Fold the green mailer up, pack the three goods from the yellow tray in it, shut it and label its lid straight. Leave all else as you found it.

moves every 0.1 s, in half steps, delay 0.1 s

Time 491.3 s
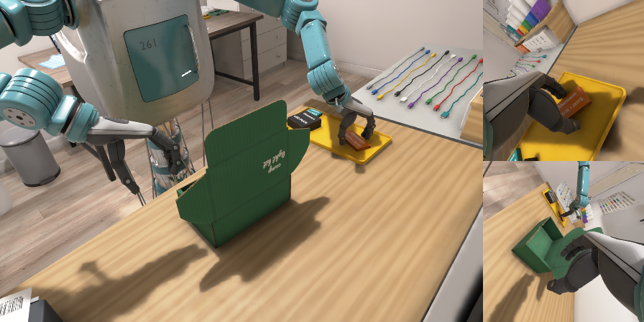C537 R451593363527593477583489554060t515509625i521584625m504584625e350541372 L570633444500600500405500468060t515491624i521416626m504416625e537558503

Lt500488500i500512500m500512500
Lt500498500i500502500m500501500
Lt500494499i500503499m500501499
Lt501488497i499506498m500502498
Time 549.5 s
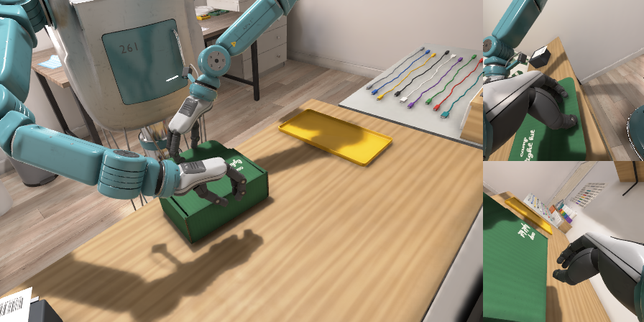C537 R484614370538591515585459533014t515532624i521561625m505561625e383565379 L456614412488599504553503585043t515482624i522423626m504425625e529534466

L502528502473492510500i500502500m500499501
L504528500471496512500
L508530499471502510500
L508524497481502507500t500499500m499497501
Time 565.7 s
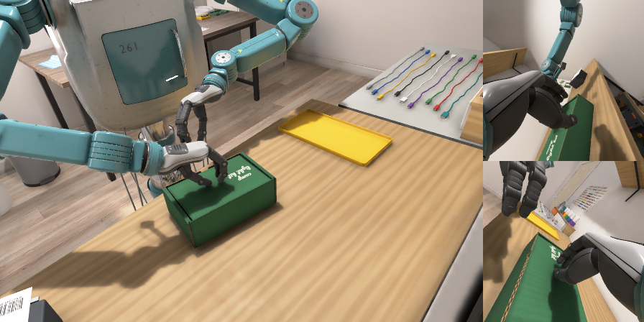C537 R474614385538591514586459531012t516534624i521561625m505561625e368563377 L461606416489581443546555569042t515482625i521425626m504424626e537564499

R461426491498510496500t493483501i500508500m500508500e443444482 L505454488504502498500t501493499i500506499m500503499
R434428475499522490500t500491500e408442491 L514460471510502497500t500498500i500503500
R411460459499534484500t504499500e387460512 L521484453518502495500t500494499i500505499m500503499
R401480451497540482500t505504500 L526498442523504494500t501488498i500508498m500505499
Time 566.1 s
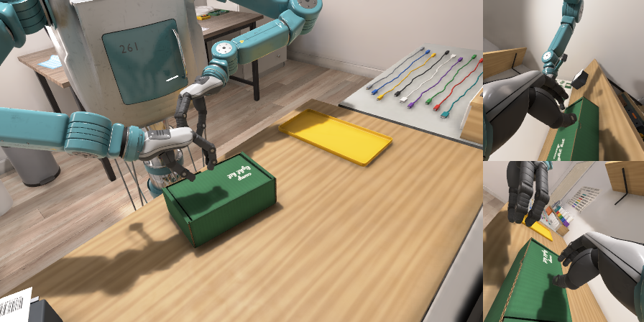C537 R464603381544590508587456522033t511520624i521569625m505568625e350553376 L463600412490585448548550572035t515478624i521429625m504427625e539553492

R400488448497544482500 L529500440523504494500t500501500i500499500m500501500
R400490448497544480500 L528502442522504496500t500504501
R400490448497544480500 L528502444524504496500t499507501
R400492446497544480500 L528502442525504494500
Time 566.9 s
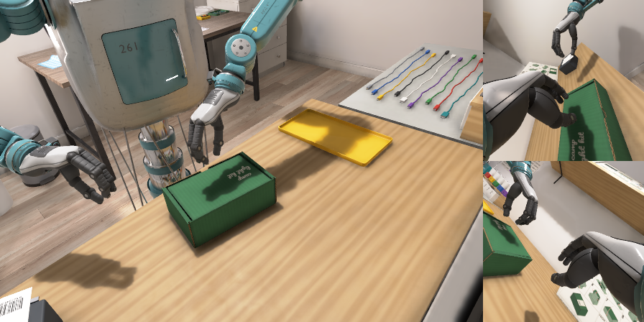C537 R422597357560573469568432472030t515524625i521569625m505569625e316541395 L475602388495598480556520580035t515478624i521428625m504428625e523515462

R444496468497526488500 L519498463512500497500
R456498475499522492500 L514500471510500497500e446478466
R456498475499522492500 L512502473510502497500e468502476
R440494466499528488500 L517504465514502497500e474520474
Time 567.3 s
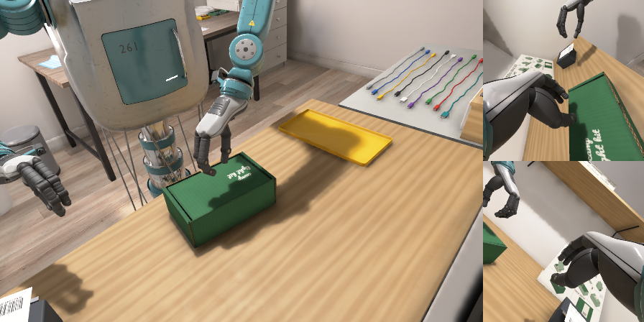C537 R409596350559568456555426460030t515524625i521569625m505569625e313538398 L479602380497599489558511581035t515478624i521428625m504428625e510508454

R419492454497538484500 L521506453518502495500e470532470
R408500447497542482500 L519506463516502495500e476530474
R410512447495542482500 L509502483e487514487
R435546457497532488500 Le498504496
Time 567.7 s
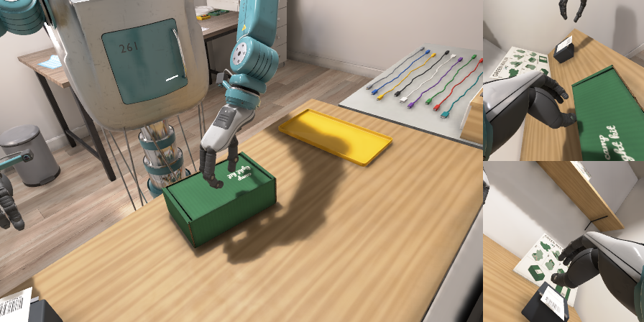C537 R392595339553560440533420450030t515524625i521569625m505569625e311537400 L483603373500600500559500580035t515478624i521428625m504428625e506514449

R470582470498520494500
R502602472
R520602467
R520570473
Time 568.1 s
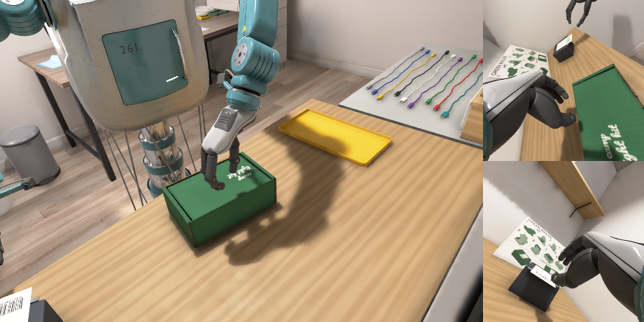C537 R386612331548556433523418448030t515524625i521569625m505569625e320551393 L483602373500600500559500581035t515478624i521428625m504428625e506514449

R509530489
hold
hold
hold
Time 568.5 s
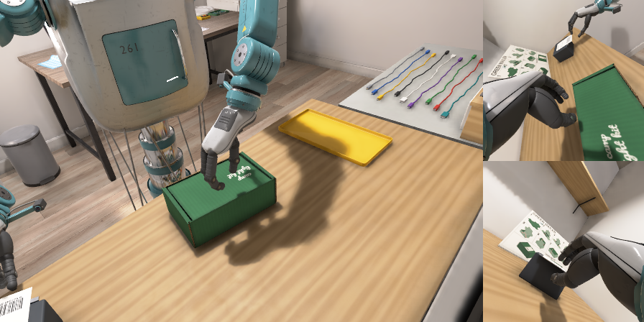C537 R388618329547557433523418447030t515524625i521569625m505569625e322554392 L483602373500600500559500581035t515478624i521428625m504428625e506514449

hold
R500498500500500498500
L498500502
hold
R502500500 L500500500
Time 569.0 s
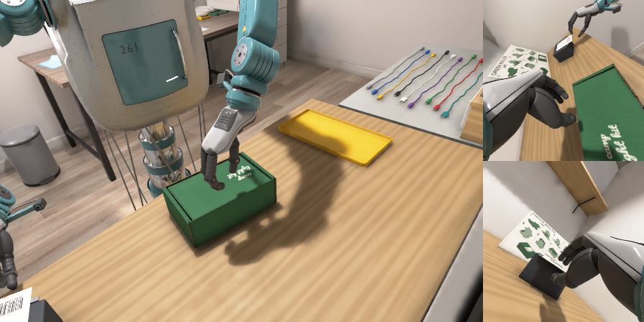C537 R388618329548556433522418447030t515524625i521569625m505569625e322554392 L482603373500600500559500581035t515478624i521428625m504428625e506513449

hold
hold
R509500487
R516498475
R520496469e519500485
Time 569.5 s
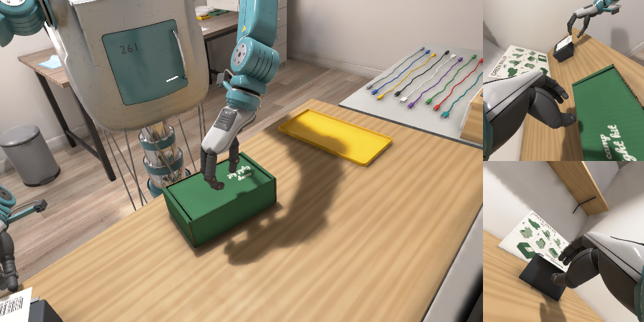C537 R390618326548556433522418447030t515524625i521569625m505569625e323555392 L482603373500600500559500581035t515478624i521428625m504428625e506514449

R518496471t500503500i500499500m500497500e519502487
R511498483t500506500i500496500m500495500
R502500494
Rt500505500i500496500m500495500
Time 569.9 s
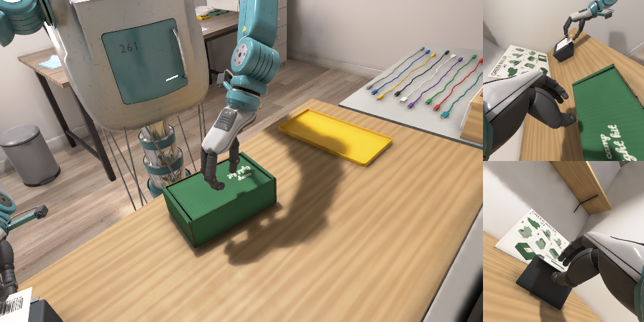C537 R393617323548556433522418447022t515529625i521566625m505565625e326555390 L482603373500600500559500581035t515478624i521428625m504428625e506514449

R500496500t500505500i500496500m500495500
Rt500505500i500496500m500495500
Rt500505500i500496500m500495500
Rt500505500i500496500m500495500
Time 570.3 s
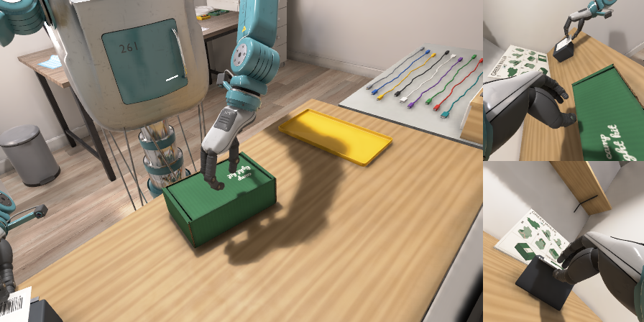C537 R393617323548556433522418447011t515534625i521562625m505559625e325555390 L482603373500600500559500581035t515478624i521428625m504428625e506514449

Rt500505500i500496500m500495500
Rt500505500i500496500m500495500
R500496500t500505500i500496500m500495500
R498478504t500501499i500496500m500499499
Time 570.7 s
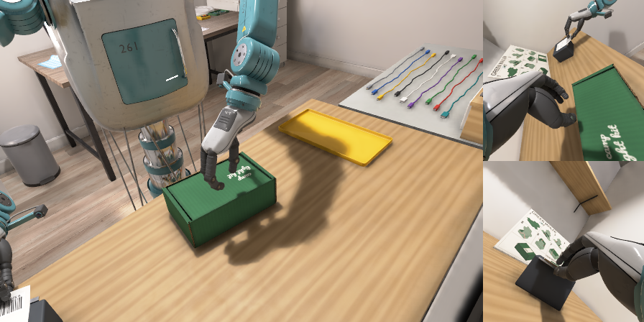C537 R393617323548556433522418447002t515539625i521557625m505555626e325555390 L482603373500600500559500581035t515478624i521428625m504428625e506513449

R496456506t500500499i500496500
R493444510i500495500
R493442510t500501500i500498500
R495444510t501507498i500498498m500498499
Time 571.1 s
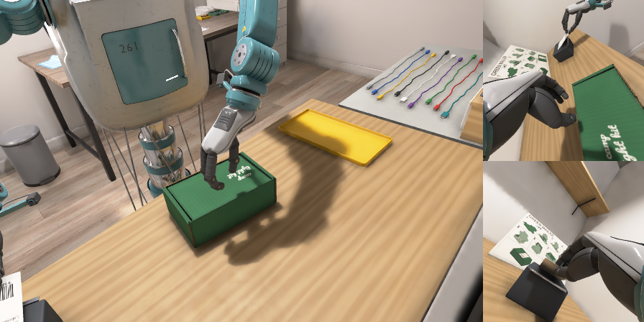C537 R391606324548556433522418447000t515539624i521552625m505554625e320548392 L482602373500600500559500581035t515478624i521428625m504428625e506514449

R495446510t501513496i499495497m500496499
R493444510t502515494i499492496m500495498
R493448510t501513495m500495498
R496468506
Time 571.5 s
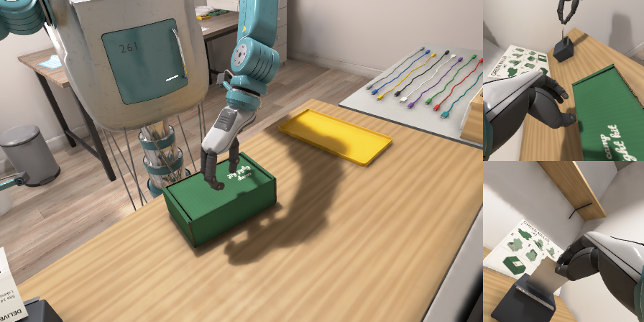C537 R390594326548557433522418447000t515542623i521553625m504553625e314540396 L482603373500600500559500581035t515478624i521428625m504428625e506514449

hold
hold
R502500500
hold
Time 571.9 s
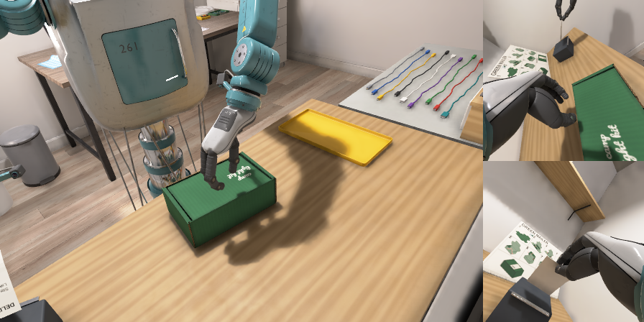C537 R390593326548556433522418447000t515542623i521553624m504553625e314539397 L483603373500600500559500581035t515478624i521428625m504428625e506514449

R506500504t501511496
R534500525500498500500t501510496i500493497
R567498549500496500500t501509497m500496498
R584496560500494500500t501508497i500494498
